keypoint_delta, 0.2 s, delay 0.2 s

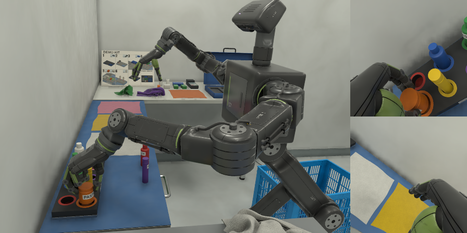R -115 261 1312, 0 100 0, -99 0 -17, 96, tips 15 -12 123, 21 106 124, 4 106 125, -13 107 122, -28 104 102. L -226 449 685, -1 100 0, 99 1 17, 33, tips 15 -22 124, 24 -69 125, 7 -70 125, -10 -43 56, -22 -42 51. Base. Camera 1321, 2 32 95, 100 -5 0

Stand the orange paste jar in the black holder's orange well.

R500500500 L499514500486500498516501503t501490499i499506499m500506498r500500500l500500500 B500500500
